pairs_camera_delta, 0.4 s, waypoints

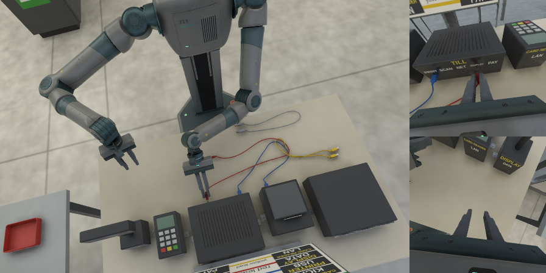R -323 122 1082, 14 57 81, -89 43 -15, 36. L 6 258 1100, 24 94 25, -97 25 1, 11. Base. Camera 2010, -10 -40 -91

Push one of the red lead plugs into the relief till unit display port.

R: position x=+0 y=+0 z=+0 rotation rx=-0.7 ry=+0.6 rz=+0.0 | L: position x=-1 y=+6 z=-2 rotation rx=+0.3 ry=-0.1 rz=+0.3 grip=-10 | base forward=+0 left=+0 turn_left=+0.0
